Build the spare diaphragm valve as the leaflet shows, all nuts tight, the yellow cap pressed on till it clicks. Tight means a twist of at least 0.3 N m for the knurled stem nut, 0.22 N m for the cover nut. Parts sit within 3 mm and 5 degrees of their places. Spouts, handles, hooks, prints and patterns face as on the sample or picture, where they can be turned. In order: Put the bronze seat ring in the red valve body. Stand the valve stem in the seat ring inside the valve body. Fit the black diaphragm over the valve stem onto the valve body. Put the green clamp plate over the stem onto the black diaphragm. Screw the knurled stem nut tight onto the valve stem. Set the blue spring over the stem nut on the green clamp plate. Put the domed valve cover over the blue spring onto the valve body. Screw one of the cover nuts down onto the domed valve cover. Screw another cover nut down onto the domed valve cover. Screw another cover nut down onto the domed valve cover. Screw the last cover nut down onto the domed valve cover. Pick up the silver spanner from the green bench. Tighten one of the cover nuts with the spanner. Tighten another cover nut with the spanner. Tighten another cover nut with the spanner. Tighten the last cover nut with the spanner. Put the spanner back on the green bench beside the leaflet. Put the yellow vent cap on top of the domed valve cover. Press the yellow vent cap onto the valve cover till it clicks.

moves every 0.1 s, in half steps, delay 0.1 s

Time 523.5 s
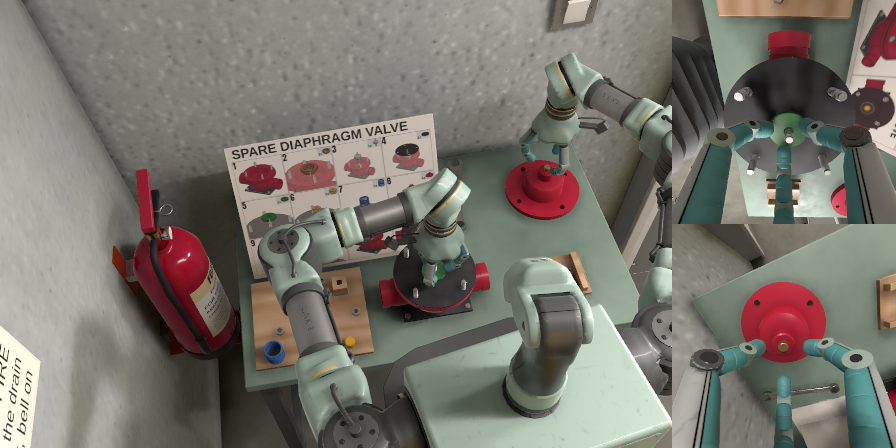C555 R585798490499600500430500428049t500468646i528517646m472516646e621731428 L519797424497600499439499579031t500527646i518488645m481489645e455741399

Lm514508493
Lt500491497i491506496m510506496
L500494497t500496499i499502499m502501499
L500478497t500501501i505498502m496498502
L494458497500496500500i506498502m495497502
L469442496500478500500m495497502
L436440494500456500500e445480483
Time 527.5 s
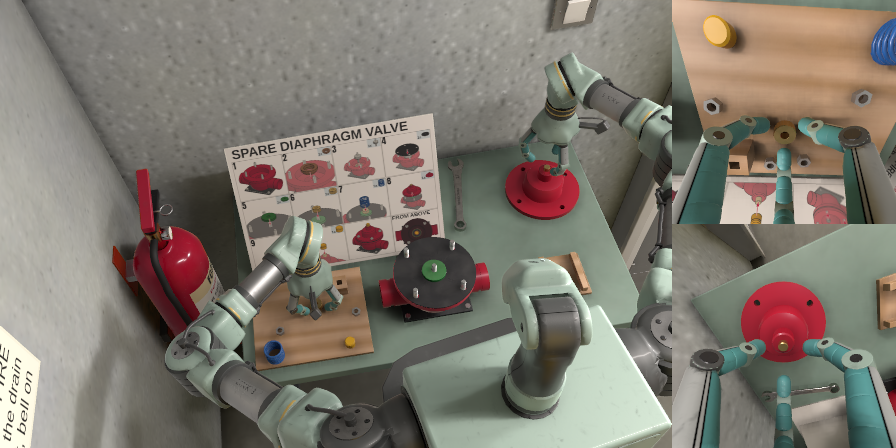C555 R585798490499600500430500428049t500468646i528517646m472516646e621731428 L456821421500600500423500437039t500527647i524487647m476486647e416761364

hold
L500498497
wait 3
Lt500495500i495503500m505502500
hold
Lt500495500i495503500m505503500
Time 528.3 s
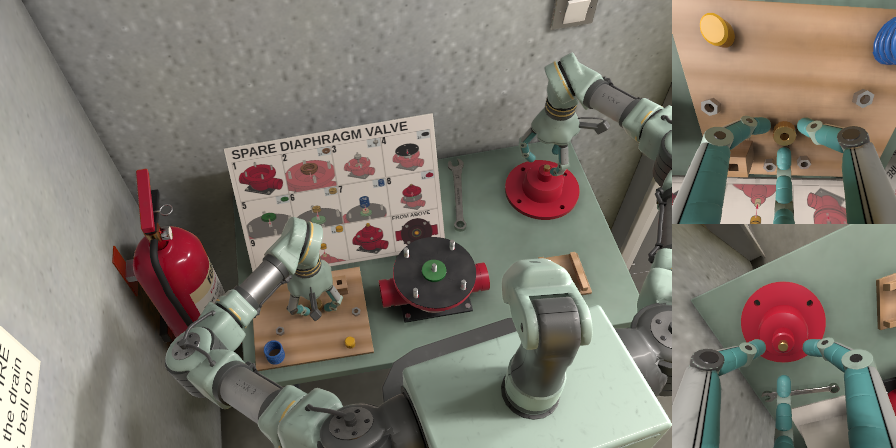C555 R585798490499600500430500428049t500468646i528517646m472516646e621731428 L456821422500600500423500437034t500525647i522488647m478487647e416761364

Lt500495500i495503500m505503500
Lt500495500i495503500m505503500
Lt500495500i495503500m505503500
Lt500499499i498501499m501501499
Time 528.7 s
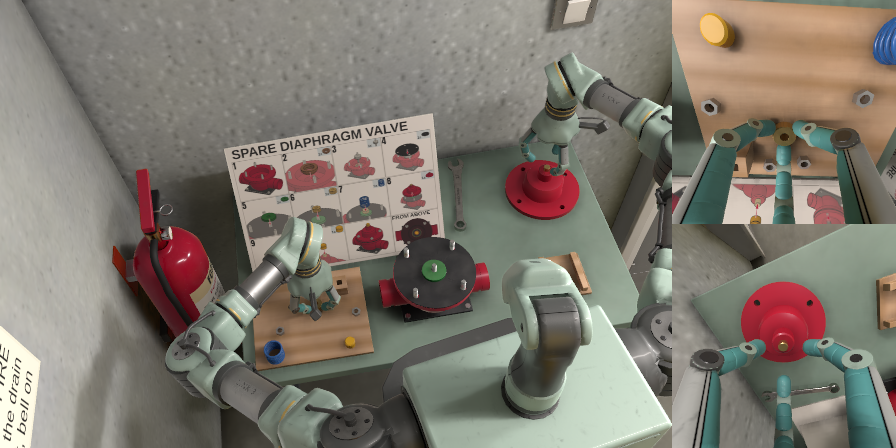C555 R585798490499600500430500428049t500468646i528517646m472516646e621731428 L456821422500600500423500437023t500520647i517490647m483490647e416761364

Lt500494497i492505496m507504496
Lt500489495i486508492m513508493
Lt500486494i483510490m517510491
Lm516509491
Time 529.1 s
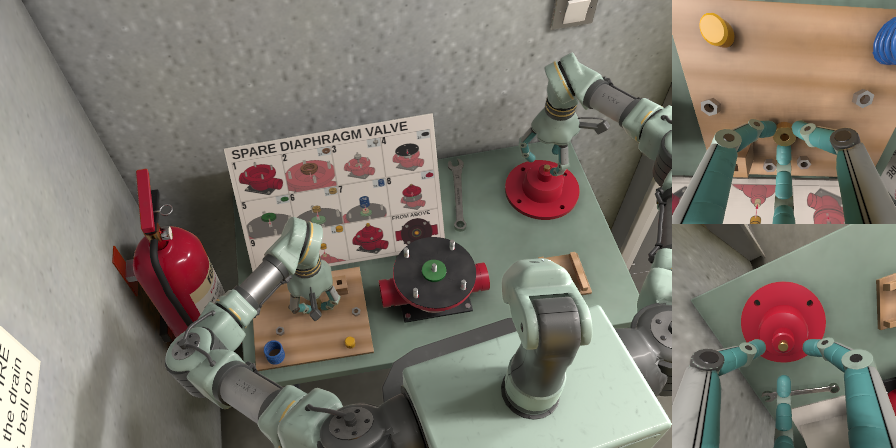C555 R585798490499600500430500428049t500468646i528517646m472516646e621731428 L456821422500600500423500437020t500519647i515491647m484491646e416761364

Lt500489495i486509492m513508493
Lt500491496i489508494m510506495
hold
hold
